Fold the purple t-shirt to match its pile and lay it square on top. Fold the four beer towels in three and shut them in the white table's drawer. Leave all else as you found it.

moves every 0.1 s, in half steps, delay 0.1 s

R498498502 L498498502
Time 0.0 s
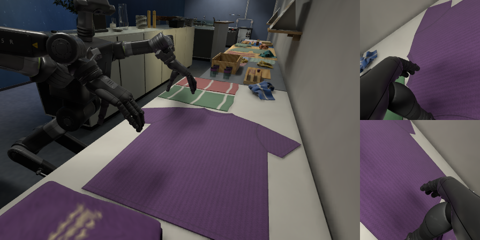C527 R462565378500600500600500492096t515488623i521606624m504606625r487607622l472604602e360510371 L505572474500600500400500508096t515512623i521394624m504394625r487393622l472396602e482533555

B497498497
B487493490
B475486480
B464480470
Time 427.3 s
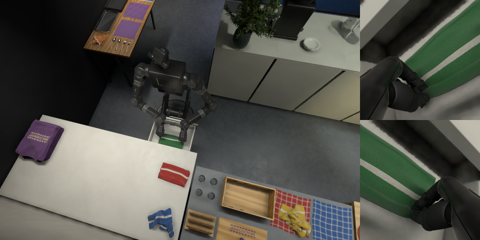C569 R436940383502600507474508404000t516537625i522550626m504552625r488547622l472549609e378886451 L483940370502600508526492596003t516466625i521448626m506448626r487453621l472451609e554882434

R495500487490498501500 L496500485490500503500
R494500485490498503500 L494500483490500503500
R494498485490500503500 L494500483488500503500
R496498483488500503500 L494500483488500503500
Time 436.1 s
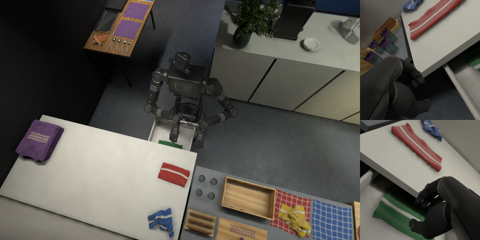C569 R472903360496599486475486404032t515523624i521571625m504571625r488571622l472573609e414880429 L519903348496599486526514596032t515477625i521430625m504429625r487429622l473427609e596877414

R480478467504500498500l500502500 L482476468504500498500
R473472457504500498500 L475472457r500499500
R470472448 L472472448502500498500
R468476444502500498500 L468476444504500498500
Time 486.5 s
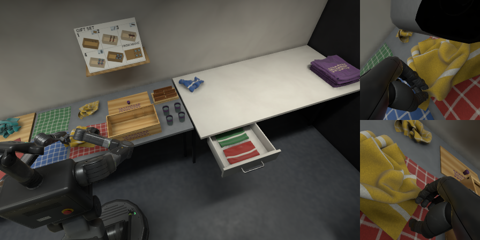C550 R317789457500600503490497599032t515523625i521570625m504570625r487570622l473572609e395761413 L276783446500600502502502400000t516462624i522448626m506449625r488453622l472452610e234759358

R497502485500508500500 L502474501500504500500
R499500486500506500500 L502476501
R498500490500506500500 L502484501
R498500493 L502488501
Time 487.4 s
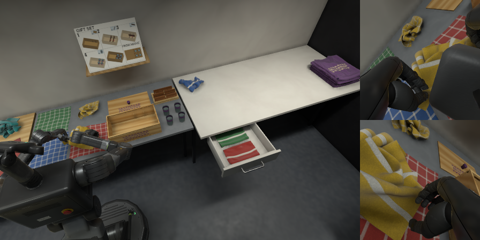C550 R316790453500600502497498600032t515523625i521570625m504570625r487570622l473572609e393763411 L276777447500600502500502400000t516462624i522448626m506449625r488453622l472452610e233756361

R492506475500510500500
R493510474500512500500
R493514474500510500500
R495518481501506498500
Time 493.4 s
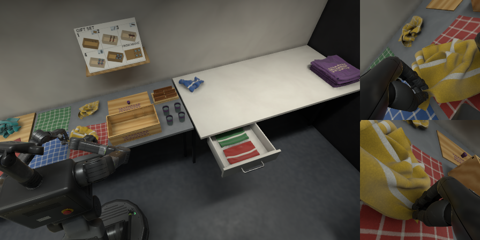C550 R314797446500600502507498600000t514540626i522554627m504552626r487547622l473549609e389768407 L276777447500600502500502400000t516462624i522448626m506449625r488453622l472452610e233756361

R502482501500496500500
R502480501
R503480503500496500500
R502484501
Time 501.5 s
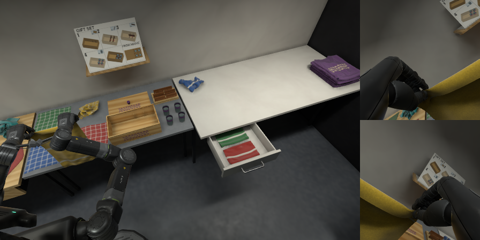C550 R340692415482581556474441577000t514541625i522554627m504553626r487547622l473549609e415720372 L293692400482581556525559423000t515460624i523447626m503449626r488453622l472452610e262722323

B499476500
B499471500
B500466501
B500462501
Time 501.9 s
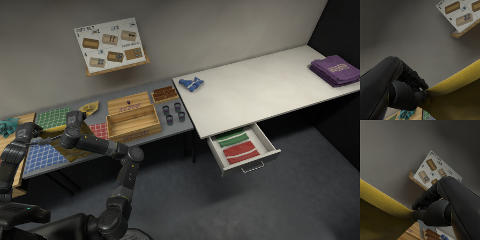C550 R351691417482581556475441577000t514541625i522554627m504553626r487547622l473549609e425720375 L304691402482581556525559423000t515460624i523447627m503449626r488453622l472452610e272722326

B500458500
B500454500
B500450500
B499447500
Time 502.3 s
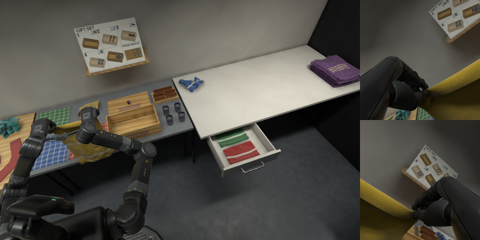C550 R368691423482581556474441577000t514541625i522554627m504553626r487547622l473549609e442720381 L321691408481581556525559423000t515460624i523447627m503449626r488453622l472452610e289722332

B499445500
B499441500
B500439500
B500436500
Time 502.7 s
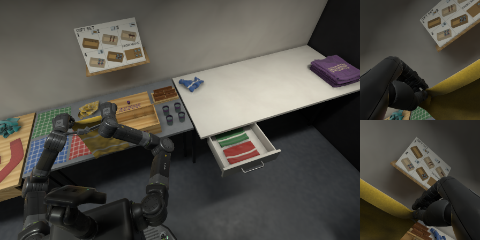C550 R391691431482581556474441576000t514541625i522554627m504553626r487547622l473549609e465720388 L345691416481581556525559423000t515460624i523447627m503449626r488453622l472452610e313722339

B499435501
B499434501
B500433500
B500431500
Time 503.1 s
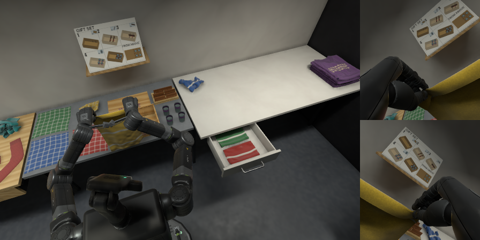C550 R419691440482581556474441577000t514541625i522554627m504553626r487547622l473549609e492720397 L372691425481581556525559423000t515460624i523447627m503449626r488453622l472452610e340722348

B499432500
B499433500
B499433500
B500433501
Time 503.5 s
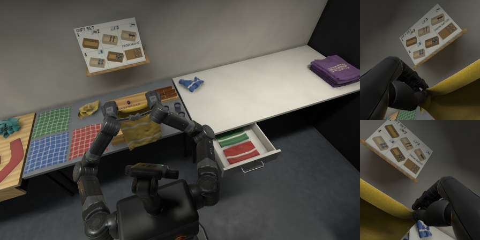C550 R448691449482581556474441577000t514541625i522554627m504553626r487547622l473549609e522720407 L401691434481581556525559423000t515460624i523447627m503449626r488453622l472452610e369722357

B500434501
B499436500
B499438500
B500440500
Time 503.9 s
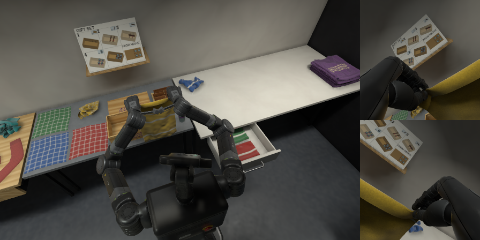C550 R475691458481581556474441577000t514541625i522554627m504553626r487547622l473549609e549720416 L429691443481581556525559423000t515460624i523447627m503449626r488453622l472452610e396722366

B500443500
B499446500
B499448500
B500452500
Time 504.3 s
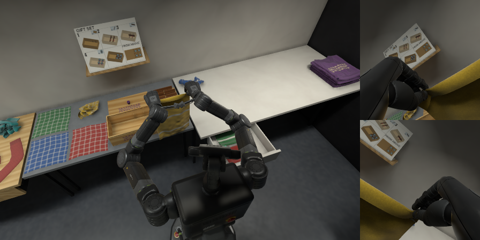C550 R500691466481581556474441576000t514541625i522554627m504553626r487547622l473549609e574720424 L453691451481581556525559423000t515460624i523447627m503449626r488453622l472452610e421722374

B500456500
B500461500
B500464500
B500468501
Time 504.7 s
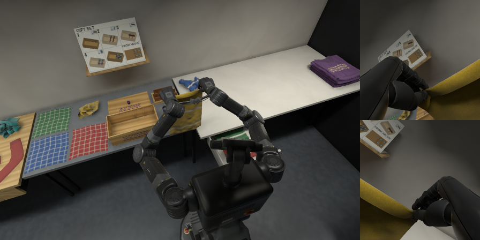C550 R519691472481581556474441577000t514541625i522554627m504553626r487547622l473549609e592720430 L472691457481581556525559423000t515460624i523447627m503449626r488453622l472452610e439722380

B499474501
B499478500
B500483500
B500488500
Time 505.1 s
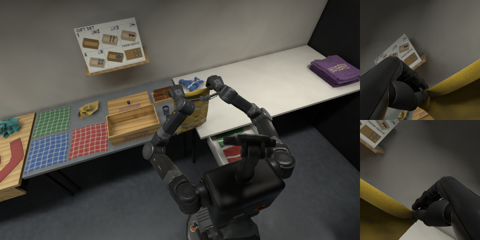C550 R530691476481581556474441576000t514541625i522554627m504553626r487547622l473549609e604720434 L484691461481581556525559423000t515460624i523447626m503449626r488453622l472452610e451722384

B500493500
hold
B500497500
B500493500
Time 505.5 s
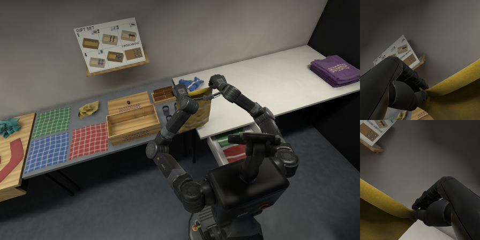C550 R533691477481581556474441576000t514541625i522554627m504553626r487547622l473549609e607720435 L487691462481581556525559423000t515460624i523447626m503449626r488453622l472452610e454722385

B500487500
B500482500
B500477500
B500473500
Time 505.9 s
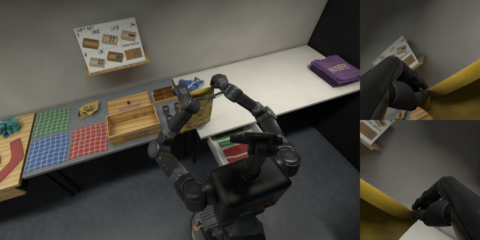C550 R537691478482581556474441576000t514541625i522554627m504553626r487547622l473549609e612720437 L491691463481581556526559424000t515460624i523447626m503449626r488453622l472452610e459722387

B500469500
B500466500
B500461500
B500457499
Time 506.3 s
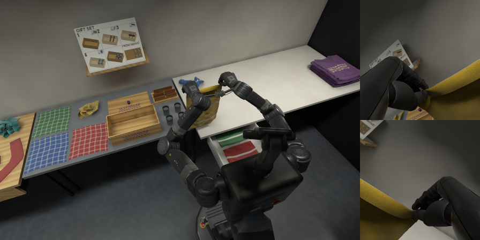C550 R550691483482581556474441576000t514541625i522554627m504553626r487547622l473549609e625720441 L504691467481581556526559423000t515460624i523447626m503449626r488453622l472452610e472722391

B500453499
B500450500
B500447500
B500443500
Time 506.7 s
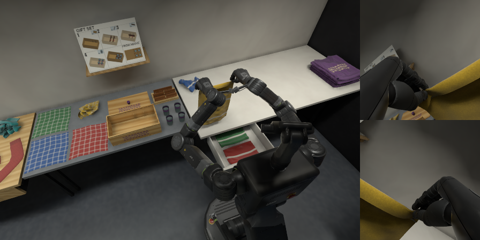C550 R570691489482581556474441576000t514541625i522554627m504553626r487547622l473549609e644720447 L524691474481581556525559423000t515460624i523447627m503449626r488453622l472452610e492722398

B500441500
B500439500
B500436499
B500436500
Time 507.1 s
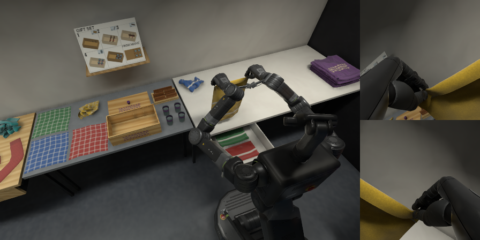C550 R594691497482581556474441576000t514541625i522554627m504553626r487547622l473549609e669720456 L548691482481581556525559423000t515460624i523447627m503449626r488453622l472452610e516722406

B500435500
B500432500
B500432500
B500431500
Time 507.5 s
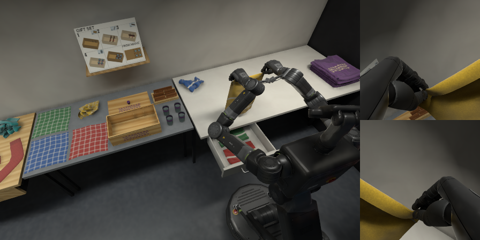C550 R622691507482581556474441576000t514541625i522554627m504553626r487547622l473549609e697720465 L576691492481581556525559423000t515460624i523447627m503449626r488453622l472452610e544722415

B500433499
B500433499
B500434500
B500434500
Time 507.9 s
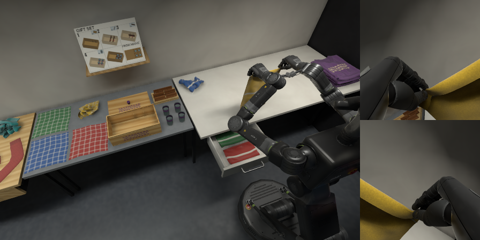C550 R652691517482581556475441577000t514541625i522554627m504553626r487547622l473549609e725720474 L605691502481581556525559423000t515460624i523447627m503449626r488453622l472452610e573722425

B500437500
B500438500
B500439500
B500441500
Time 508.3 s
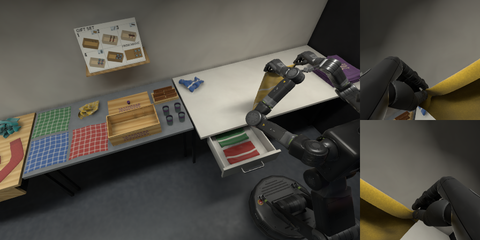C550 R679691525482581556474441577000t514541625i522554627m504553626r487547622l473549609e752720483 L632691510481581556525559423000t515460624i523447627m503449626r488453622l472452610e600722434

B500445500
B500449499
B500451499
B500455500
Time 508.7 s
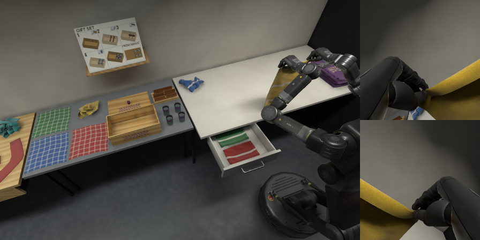C550 R703691533482581556475441577000t514541625i522554627m504553626r487547622l473549609e776720491 L656691518481581556525559423000t515460624i523447627m503449626r488453622l472452610e623722442

B500459500
B500462500
B500466500
B500471500
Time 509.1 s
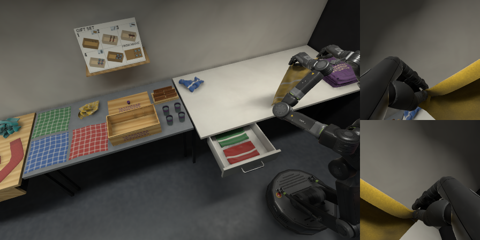C550 R721691539482581556475441577000t514541625i522554627m504553626r487547622l473549609e794720497 L674691524481581556525559423000t515460624i523447627m503449626r488453622l472452610e641722448

B500475500
B500479500
B500485500
B500489500
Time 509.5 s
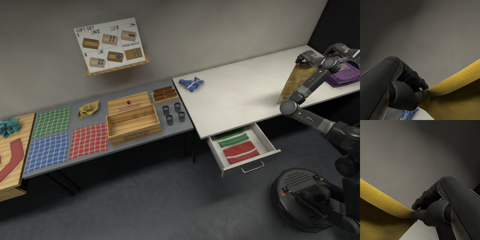C550 R732691543482581556475441577000t514541625i522554627m504553626r487547622l473549609e805720501 L685691528481581556525559423000t515460624i523447627m503449626r488453622l472452610e652722451

B500494500
hold
hold
hold
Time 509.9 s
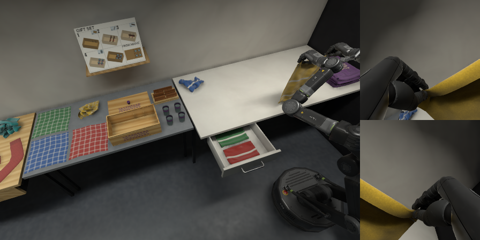C550 R734691544482581556475441577000t514541625i522554627m504553626r487547622l473549609e808720501 L688691529481581556525559423000t515460624i523447626m503449626r488453622l472452610e655722452

hold
hold
hold
hold
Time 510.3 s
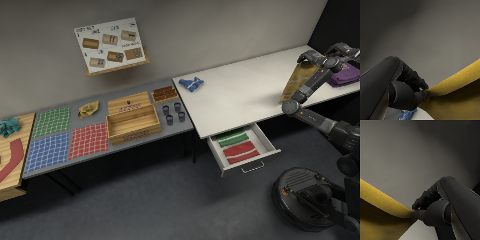C550 R734691544482581556475441577000t514541625i522554627m504553626r487547622l473549609e808720501 L687691529481581556525559423000t515460624i523447626m503449626r488453622l472452610e655722452

R499502494 L499502494
R502508491 L502508491
R505514488 L503516487
R505520488 L503522487
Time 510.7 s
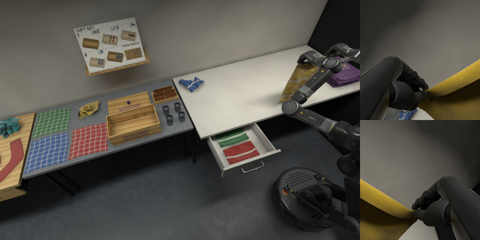C550 R734692543482581556474441576000t514541625i522554627m504553626r487547622l473549609e808720501 L688692528481581556525559423000t515460624i523447627m503449626r488453622l472452610e655723452

R503526490 L503526490
R502532494 L502532494498500499500
R500538503498502499500 L499540502
R495544512 L495544512498500499500
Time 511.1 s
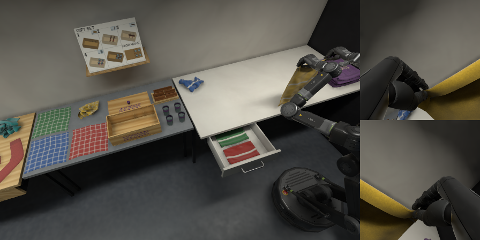C550 R735698542482581556475441577000t514541625i522554627m504553626r487547622l473549609e810725500 L688698527482581556525559423000t515460624i523447626m503449626r488453622l472452610e654727450

R493544518496500499500 L493544518496500499500
R494542523 L492540522
R493536528496500499500 L491538526496500499500
R490534531496500499500 L490536531
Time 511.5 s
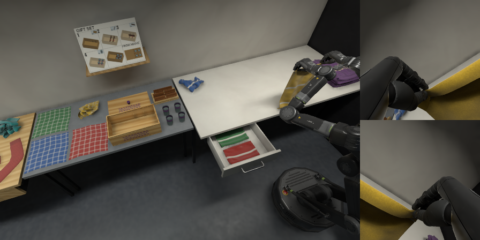C550 R734707545483582554475443578000t514541625i522554627m504553626r487547622l473549609e811730499 L687707530482582554526557422000t515460624i523447626m503449626r488453622l472452610e654733448

R488532534496500499500 L489532535496502499500
R489532535496500499500 L489530535496500499500
R488530537496500499500e496502499 L488530537497500497500
R488530537496500499500 L488530537497500497500
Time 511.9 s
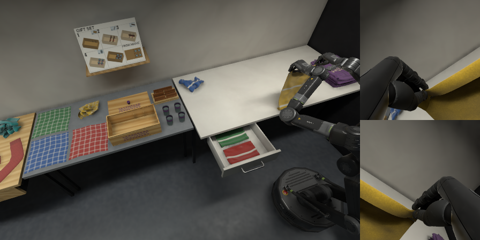C550 R731715553484584551474446580000t514541625i522554627m504553626r487547622l473549609e810733498 L685715538483584551526554420000t515460624i523447626m503449626r488453622l472452610e655735448

R488528537 L488530537496500499500
R489530535497500497500 L489530535496500499500e505500504
R491532536497500497500 L489532535
R489532535497500500500 L488530534498500499500
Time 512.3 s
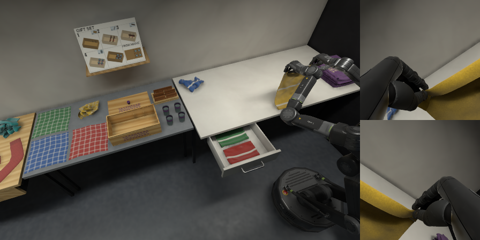C550 R729722561485586549474449582000t514541625i522554627m504553626r487547622l473549609e808733498 L682722546484586548527551418000t515460624i523447626m503449626r488453622l472452610e656736449

R489532535497500500500 L489532535496500499500
R490530534497500500500 L489532535496500499500
R490530534496500499500 L490530534
R489532532 L489530532498500499500
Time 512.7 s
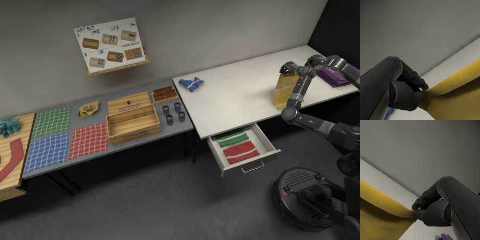C550 R726729569485587546473451583000t514541625i522554627m504552626r487547622l473549609e806734498 L680729554485588546527548417000t515460624i523447626m503449626r488453622l472452610e659736450

R490528531498500499500 L489528529497500497500
R491524526498500499500 L491524526
R492518522 L493518521
R496514517 L494514516499500502500
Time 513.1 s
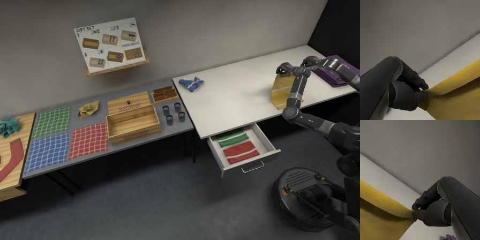C550 R724736576486589544473454584000t514541625i522554627m504552626r487547622l473549609e802735497 L677736560486589544528546416000t515460624i523447626m503449626r488453622l472452610e662736452

R497510513500500500500 L495510512
R498506509 L498506509
R499502502 L499502504
R500498500500500500500
